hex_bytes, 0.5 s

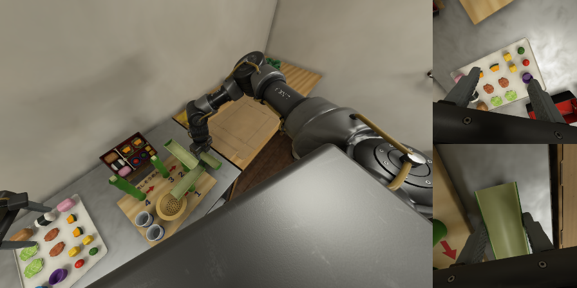R -73 668 397, 0 100 0, 66 0 75, 51. L -475 436 40, 0 100 0, 16 0 -99, 70. Base. Camera 709, 0 82 57, 100 0 0

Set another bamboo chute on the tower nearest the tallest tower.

80C85740D801809865A338008008008008008005D7800800800
